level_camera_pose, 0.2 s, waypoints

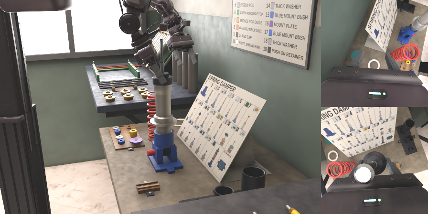R 0 258 1100, 47 88 1, 2 0 -100, 68. L 111 275 1453, 30 81 -51, -86 0 -51, 66. Base. Camera 575, -1 31 95, 100 3 0
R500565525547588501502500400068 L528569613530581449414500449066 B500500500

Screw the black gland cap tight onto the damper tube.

R500565525547588501502500400079
